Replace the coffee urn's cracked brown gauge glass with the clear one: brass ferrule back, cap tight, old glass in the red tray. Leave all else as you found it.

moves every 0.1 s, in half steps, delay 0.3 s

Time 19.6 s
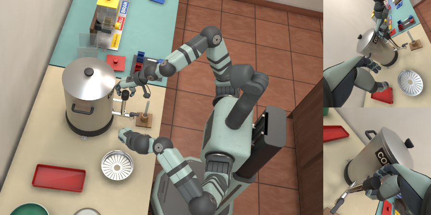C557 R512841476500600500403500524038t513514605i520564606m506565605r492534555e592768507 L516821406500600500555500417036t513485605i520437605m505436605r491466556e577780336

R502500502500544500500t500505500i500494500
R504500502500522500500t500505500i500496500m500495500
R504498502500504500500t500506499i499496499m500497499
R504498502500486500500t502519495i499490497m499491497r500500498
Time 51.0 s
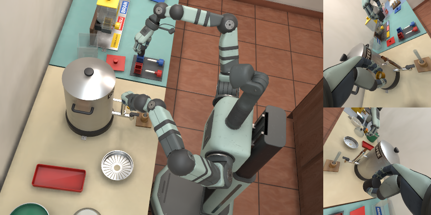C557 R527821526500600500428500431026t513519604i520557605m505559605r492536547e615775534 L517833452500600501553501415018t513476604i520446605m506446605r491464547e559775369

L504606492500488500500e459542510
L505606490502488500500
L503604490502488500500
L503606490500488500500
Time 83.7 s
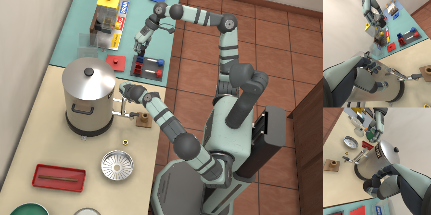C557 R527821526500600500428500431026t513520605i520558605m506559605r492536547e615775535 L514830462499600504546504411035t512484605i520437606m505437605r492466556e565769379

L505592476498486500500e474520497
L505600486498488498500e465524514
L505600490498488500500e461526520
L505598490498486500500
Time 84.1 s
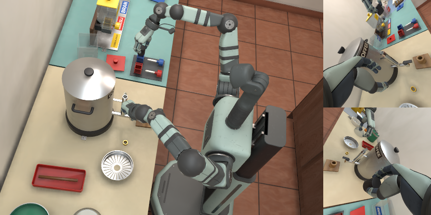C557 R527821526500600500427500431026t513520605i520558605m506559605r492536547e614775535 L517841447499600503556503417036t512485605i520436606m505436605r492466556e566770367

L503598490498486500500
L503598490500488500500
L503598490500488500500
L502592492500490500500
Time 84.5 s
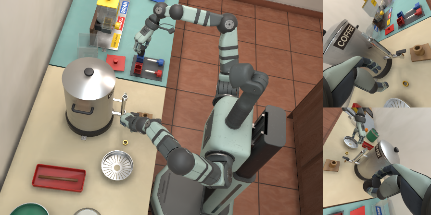C557 R527821526500600500427500431026t513520605i520558605m506559605r492536547e615775535 L518863445500600501564501423036t512485605i520436606m505436605r492466556e558776371

L504582494500494500500
L502560496500496500500
L502540496
L502518498
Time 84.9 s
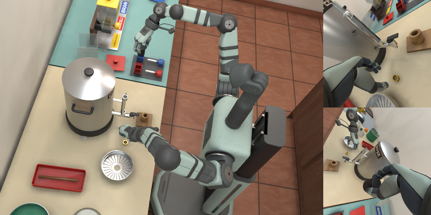C557 R527821526500600500427500431026t513520605i520558605m506559605r492536547e615775535 L518884443500600501570500429036t512485605i520436606m505436605r492466556e549785377

hold
hold
hold
hold
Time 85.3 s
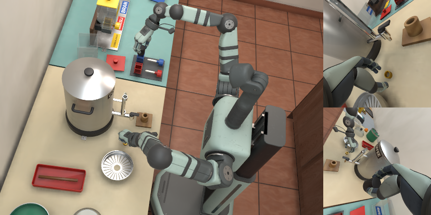C557 R527821526500600500427500431026t513520605i520558605m506559605r492536547e615775535 L519894443500600500572500430036t512485605i520436606m505436605r492466556e544791380

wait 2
L500508506t500499500i500501500m500501500
L497518514
L497528514
L500534508t500498500i500503500m500501500
L502534500t500495500i500506500m500505500
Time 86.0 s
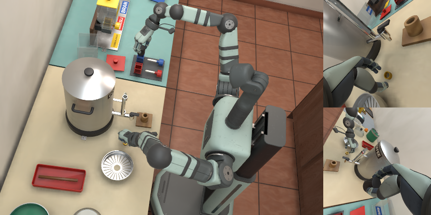C557 R527821526500600500427500431026t513520605i520558605m506559605r492536547e615775535 L518895444500600500572500430035t512485605i520437606m505437605r492466556e544792381

L502526498t500495500i500506500e488526501
L502514498t500495500i500507500m500505500
Lt500495500i500507500m500505500
Li500507500m500505500
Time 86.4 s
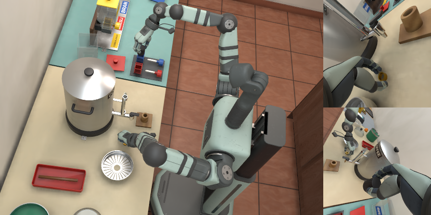C557 R527821527500600500427500431026t513520605i520558605m506559605r492536547e615775535 L518902446500600500572500430028t512481605i520441606m505440605r492466556e541797385

Lt500495500i500507500m501505500
Lt500500499i500502499m501503500
Lt501494498i500504498m500501499r500500499
Lt501489497i499505498m499503498r500500498
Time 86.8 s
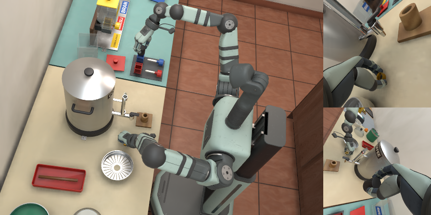C557 R527821526500600500427500431026t513520605i520558605m506559605r492536547e615775535 L518903446500600500572500430019t512478605i520448606m505446605r492466556e540799384

Lt502486497i499506498m499504498r500500497
hold
Li499506498m500505498r500500498
L502496498t501489497r500500498
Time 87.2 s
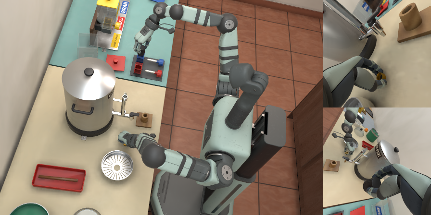C557 R527821526500600500427500431026t513520605i520558605m506559605r492536547e615775535 L518903446500600500572500430017t513477604i520450606m505446605r492466554e540799384

L502482498r500500498
L500462498t500493499i499504499m500504499r500500498
L502440498r500500498
L502426500500502500500t500492498r500500498
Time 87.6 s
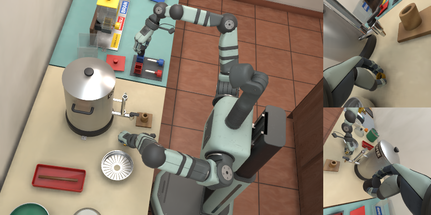C557 R527821526500600500427500431026t513520605i520558605m506559605r492536547e615775535 L518903445500600500572500430016t513476604i521450605m505446605r492466552e540799384

L500412504500506500500r500499498
L500404508500510500500
L499400510498512500500
L499396510500514500500e537456474
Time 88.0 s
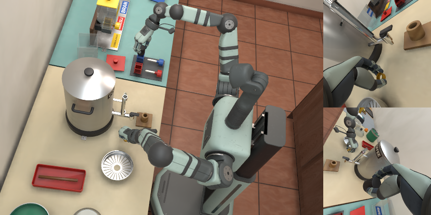C557 R527821526500600500427500431026t513520605i520558605m506559605r492536547e615775535 L518889446500600500571500429016t513477605i521450606m505446605r492466549e545790382

L499396510500514500500t501492498m500504498r500499499e536464472
L497396510500514500500
L499396510500514500500
L499394512500514500500
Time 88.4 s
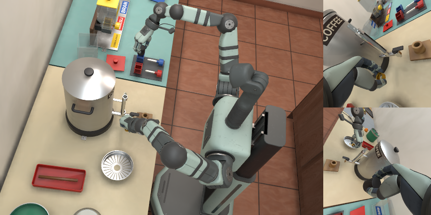C557 R527821527500600500427500431026t513520605i520558605m506559605r492536547e615775535 L517867449500600500564500423016t513477604i521450606m505446605r492465548e554779377

L497398518500514500500
L495406528500514500500
L489430554500516500500
L486458577500518500500
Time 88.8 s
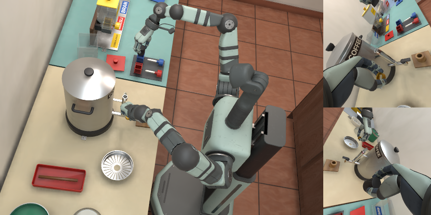C557 R527821526500600500427500431026t513520605i520558605m506559605r492536547e615775535 L517845451500600500555500417016t513477605i521450606m505446605r492464547e563772373

L483486587500516500500
L484502581500512500500
L491516552502508500500
L497524522502504502500
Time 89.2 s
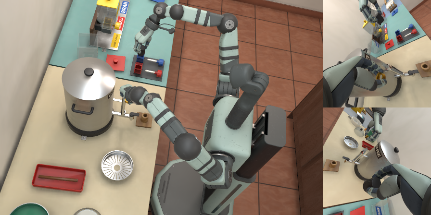C557 R527821526500600500427500431026t513520605i520558605m506559605r492536547e614775535 L514831465500600500545500411016t513477605i521450606m505446605r492464547e564770381

L500516504
Rt499513496i500496499m499491497
hold
hold
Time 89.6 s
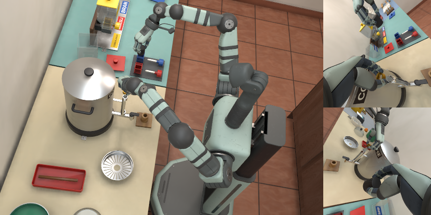C557 R527821527500600500427500431026t513520605i520558605m506559605r492536547e615775535 L511835475500600500540500408016t513477605i521450606m505446605r492464547e560774393

Rt500516496i500495499m499490497
Rt501518495i499494499m499489496
Rt501519495
Ri499494499
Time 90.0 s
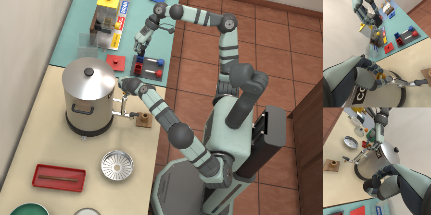C557 R527821527500600500427500431026t512519604i520557605m505559605r492536547e615775535 L511836475500600500540500408016t513477605i521450606m505446605r492464547e560774393

Rt501518495 L502498496
Rt501517496
Rt501516496m500490497 L502500498
Rt501515496i500495499 L502508498
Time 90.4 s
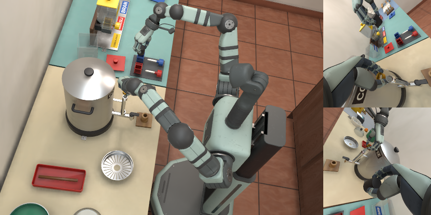C557 R527821526500600500427500431026t512520604i520557605m504559605r492536547e615775535 L511836475500600500540500408016t513477605i521450606m505446605r492464547e560774393

Rm501491497 L504516500
Rt501514497i499496499 L504520500
Rt501513497i499496499 L502520498
L502520496
L502520496
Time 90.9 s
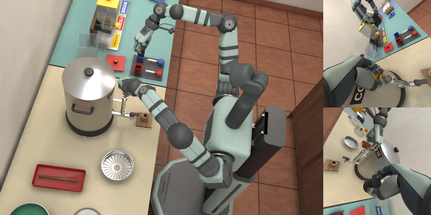C557 R527821526500600500427500431026t513520604i521557605m504559605r492536547e615775535 L512838476500600500540500408016t513477605i521450606m505446605r492464547e559775393

L502518498
L502516498t500494499m500503499
L502510498t500498500i500501500m500501500
Lt500501500i500499500m500499500
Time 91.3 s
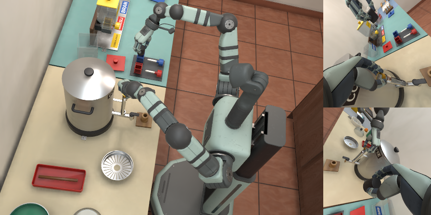C557 R527821526500600500427500431026t513519604i520557605m505559605r492536547e615775535 L512842476500600500540500408016t513477605i521450606m505446605r492464547e558776393

hold
Li500499500m500499500
Lt500501500i500498500m500499500
Lt500503500i500497500m500497500
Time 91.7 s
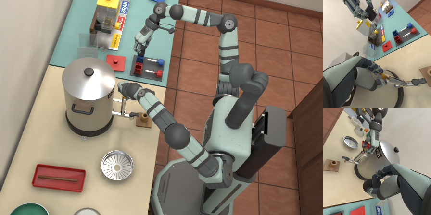C557 R527821526500600500427500431026t513519604i520557605m505559605r492536547e615775535 L512844476500600500540500408018t513478605i521449606m505446605r492464547e557777394

Lt500506500i500492500m500494500r500501502
Li500491500m500494500r500501504
Lt500502500i499493500m500497500r500501504
Lr500501505
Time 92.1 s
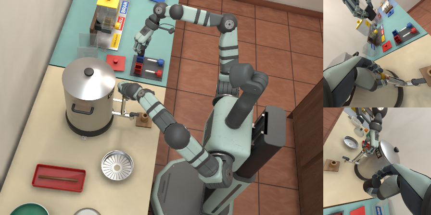C557 R527821526500600500427500431026t513519604i520557605m505559605r492536547e615775535 L512845476500600500540500408021t512479605i521447606m505444605r492464547e557777394

Lr500501504
Lr500501503
hold
Lr500500501
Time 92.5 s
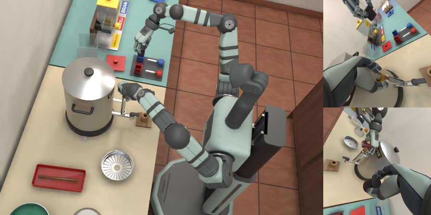C557 R527821526500600500427500431026t513519604i520557605m505559605r492536547e615775535 L512845476500600500540500408032t512483605i520438606m505438605r492466552e557777394

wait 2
R499498484500494500500 L502482496
R494500470500488500500 L502462496
R489500451500480500500 L501444488
R485498437500472502500 L501438474500498500500
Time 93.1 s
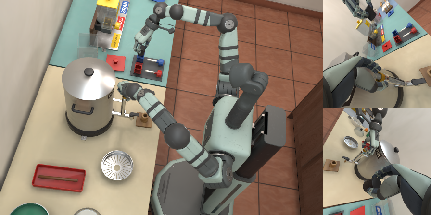C557 R527821526500600500428500431026t513519604i520557605m505559605r492536547e615775535 L512845476500600500540500408032t512483605i520438606m505438605r492466555e557777394

R482500429500468500500 L505450444500496500500
R480500423500466500500 L508468416500494500500e514482429
R478500419500464500500 L507478400500492500500
R478500421500464500500 L507482396500492500500
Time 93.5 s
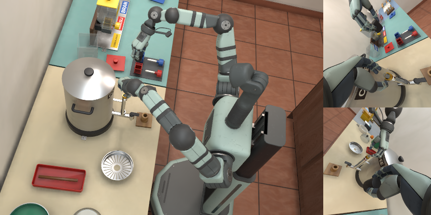C557 R523822515500600500441500419026t513519604i520557605m505559605r492536547e610775533 L512833472500600500541500409032t512483605i520438606m505438605r492466555e561773391

R480500425500466502500 L507482398500494500500
R482500425500466502500 L507484398500494500500
R480500423500464500500 L507484398500492500500
R480504425500464500500 L509482398498492498500
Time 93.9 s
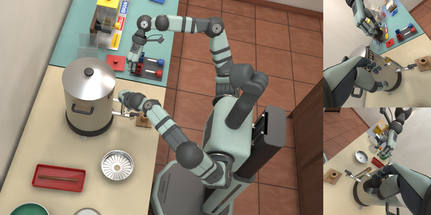C557 R518822499500600500465500406026t513519604i520557605m505559605r492536547e599775527 L513828451500600500546501411032t512483605i520438606m505438605r492466555e566769374

R482510431498470500500 L507482398498494498500
R485518441498474500500 L507482402500494500500e530518431
R492526466500484500500 L509484410500492500500e520530431
R499530486500494502500 L508486418498494500500e513532441
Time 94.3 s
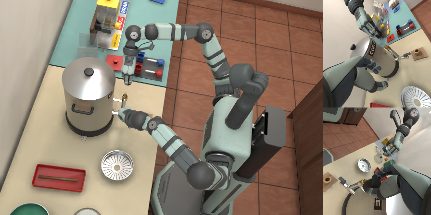C557 R514823482500600500491501400026t513519604i520557605m505559605r492536547e588777519 L515825429500600500550500414032t512483605i520438606m505438605r492466555e574769356

R502520498 L507488438498496500500e506528458
L504490462e499520474
R504500504500500500500 L503494482e497510488
hold
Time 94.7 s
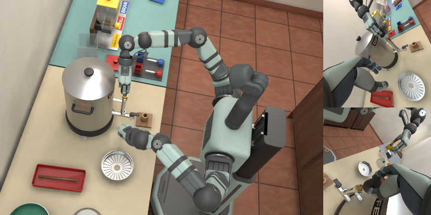C557 R512829475500600500501500400026t513519604i520557605m505559605r492536547e581780515 L516822409500600501554500416032t512483605i520438606m505438605r492466555e580774341

hold
R502498500
hold
hold
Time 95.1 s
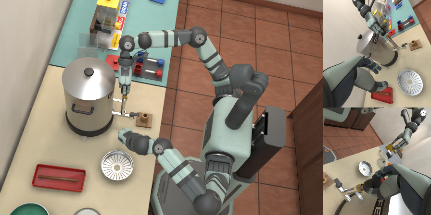C557 R512829476500600500501500400026t513519604i520557605m505559605r492536547e581781516 L516821406500600500555500416032t512483605i520438606m505438605r492466555e580777337

L502500500
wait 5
R504498504 L504498502
Rt502513497 L504498504
hold
hold
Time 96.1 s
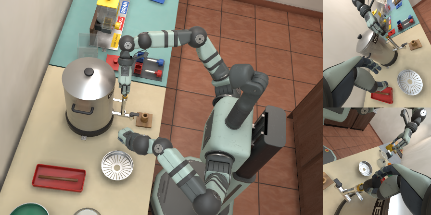C557 R512829475500600500501500400026t513519604i520557605m505559605r492536547e581781516 L516821406500600500555500416032t512483605i520438606m505438605r492466555e580777337

hold
R506510500
R508520500
R508524500
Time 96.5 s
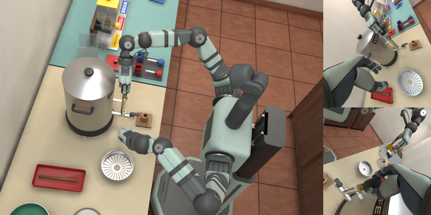C557 R512829476500600500501500400026t514519604i520558605m505559605r492536547e581781516 L516821406500600500555500416032t512483605i520438606m505438605r492466555e580777337

R506524500
R504526500
R502526500
R502524500t499513497i499495499
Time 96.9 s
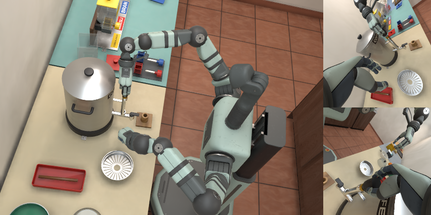C557 R513833476500600500501500400026t514519604i520558605m505559605r492536547e582781517 L516821406500600500555500416032t512483605i520438606m505438605r492466555e580777337

R502520502
R502512502
R504504500
Rt500515497
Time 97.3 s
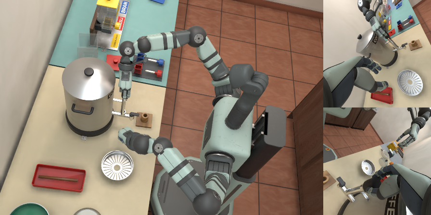C557 R513838476500600500501500400026t514519604i520557605m505559605r492536547e581782517 L516821406500600500555500416032t512483605i520438606m505438605r492466555e580777337

Rt500517496i499494499m499490497 L502500500500498500500
Rt500519495i499493498m499489496
Rt500518495 L502498500
Rt500517495m500490496
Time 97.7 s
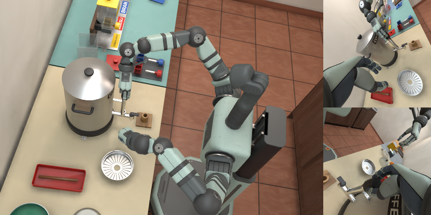C557 R513840476500600500501500400026t513519604i520557605m505559605r492536547e581782518 L516821406500600500555500416032t512483605i520438606m505438605r492466555e580777337

Ri500494499
hold
Rt501519495i499493499m500489497
R502502500500502500500
R500502502500516500500
R498502502500532500500t500517495i499494498m500490496
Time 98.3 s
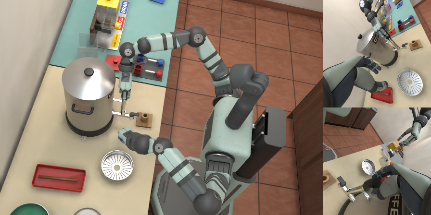C557 R513840476500600500501500400026t513520604i521557605m504559605r492536547e581782518 L516821406500600500555500417032t512483605i520438606m505438605r492466555e580777337

R498502500500556500500t500516496m500491497e529492524
R500502502500576500500t499515497i499495499
R500500502500590500500t499517496i499495499
R500500502500602498500t500518495i499493498m500490496
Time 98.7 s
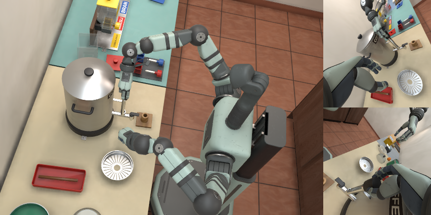C557 R513840476500600500484500401026t514519604i520557605m504559605r492536547e583781519 L516821406500600500555500417032t512483605i520438606m505438605r492466555e580777337

R500502502500604500500t499517495i499493498
R500502502500604500500t499516496m500490497
R502500502500604500500i499494499
R502502502500604500500t500517496e488468423
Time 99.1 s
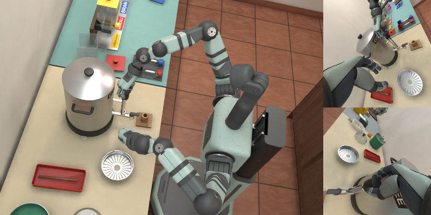C557 R512840475501600500424500435026t513520604i520557605m504559605r492536547e592777523 L516821406500600500555500417032t512483605i520438606m505438605r492466555e580777337

R502502502500604500500
R504502504500602498500
R504502502500594498500t500515496
R506502502500586498500t500510498i499495499m500493498
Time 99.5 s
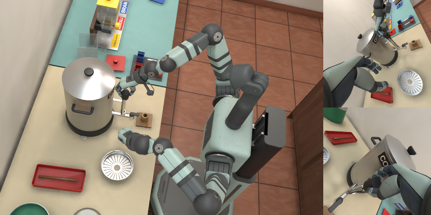C557 R512840475500600500400500507026t513520604i520558606m504559605r492536547e594769511 L516821406500600500555500417032t512483605i520438606m505438605r492466555e580777337

R506502502500566500500t500504499i500498499m500497499
R506502502500544500500t500499500i500501500m499500500
R508502502498522498500m500501500
R508502500498506498500t500499500
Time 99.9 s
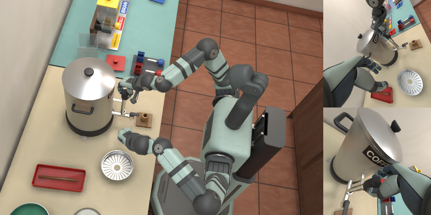C557 R512840475500600500426500568026t513520605i520558606m505560605r492536547e588768489 L516821406501600500555500417032t512483605i520438606m505438605r492466555e580777337

R504502500500486498500i499500500m500501500
R504500500500466500500t499497500i499502500m500502500
R504500500498444500500t499495500i499506500m500505500r500499502
R504498502498424500500i500506499m501503500r500498505
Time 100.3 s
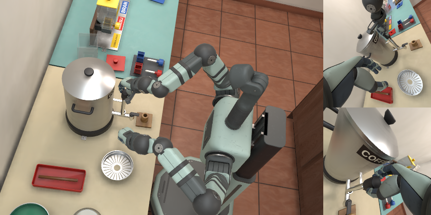C557 R512840476500600500436499577030t513518605i521560606m504562605r492536547e585769483 L516821406500600500555500417032t512483605i520438606m505438605r492466555e580777337

R502498502500406500500t500498500i500503499m501501500r500498506
R502498502500396500500i500500499r500499505e526516616
R502498502500392500500i500499500m500499500r500500504
R502498504500390500500
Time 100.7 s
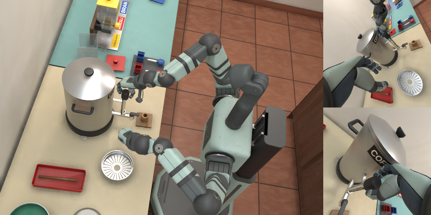C557 R512840476500600500408500539039t513514605i520566605m505566606r492534550e590767495 L516821406500600500555500417032t512483605i520438606m505438605r492466555e580777337

R502498502500388502500
R502498500498388502500i500499500
R502500502500390500500
R502500502500390500500
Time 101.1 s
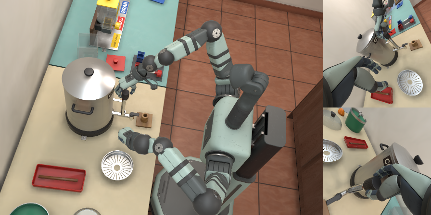C557 R512840476501600500409501459039t513514605i520565605m505565606r492534555e594772517 L516821406500600500555500417032t512483605i520438606m505438605r492466555e580777337

R502498500500388502500
R502500500500392502500
R504500498500402500500
R504500498500414500500t500502500i500499500m500498500
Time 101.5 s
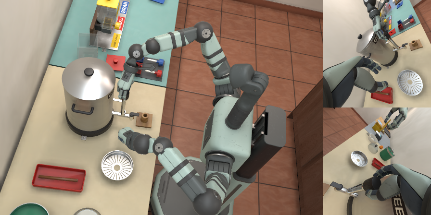C557 R512840476500600500469500405038t513514605i520565605m505565606r492534555e588779522 L516821406500600500555500417032t512483605i520438606m505438605r492466555e580777337

R504498500500436500500t500505500i500496500m500495500
R506498502500458500500t500505500i500496500m500495500
R506500502500478500500t500505500i500496500m500495500
R504500500500496500500t500499500i500496500
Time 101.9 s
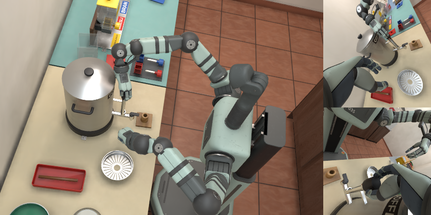C557 R512840476500600500538500408036t513515605i520564605m505564606r492534555e574787513 L516821406500600500555500417032t512483605i520438606m505438605r492466555e580777337

R504500500500516498500t500507499i500498500m500496499
R504498500500534498500t502522494i499492498m500490496r500500498
R502498502500556500500t504534486i498486496m500485493
R502498500500576500500t504533487r500500497
